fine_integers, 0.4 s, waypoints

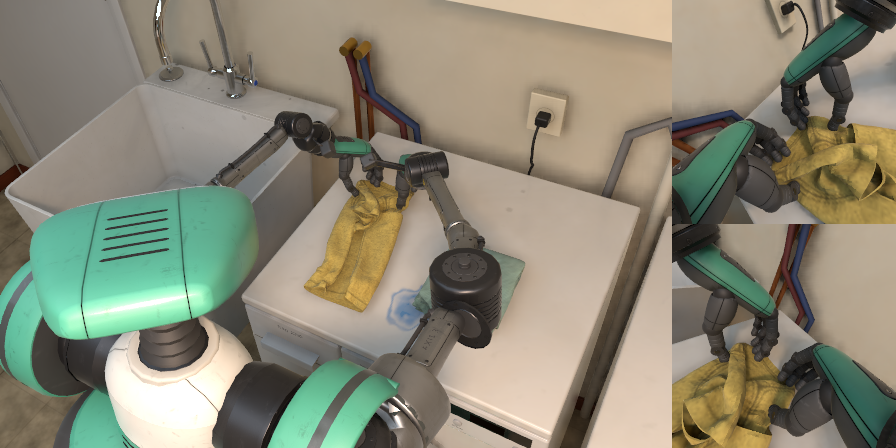R 699 43 875, -1 23 -97, 92 38 7, 33, tips 15 23 124, 21 71 125, 4 71 125, -13 72 122, -28 74 110. L 697 127 871, -6 -22 -97, -86 50 -6, 34, tips 15 -22 124, 21 -71 125, 4 -72 125, -13 -72 122, -27 -74 110. Base. Camera -197 -417 1831, 57 40 -71, 50 -86 -9
69902,4332,87510,-16584,-24864,-2764,3308,1475,2275,12404,2069,7067,12487,392,7099,12500,-1276,7201,12182,-2767,7354,10960,69735,12669,87088,14709,-25785,2451,3435,1515,-2217,12417,2128,-7142,12526,422,-7163,12537,-1290,-7209,12188,-2727,-7367,10959,0,0,0

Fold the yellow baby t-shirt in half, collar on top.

69922,4434,87212,-16583,-24864,-2762,3323,1491,2289,12408,2066,7073,12485,395,7106,12497,-1202,7183,12178,-2762,7293,10960,69725,12618,86772,14707,-25780,2452,3412,1511,-2184,12394,2125,-7161,12529,420,-7156,12540,-1292,-7202,12192,-2720,-7351,10958,-1,2,-1
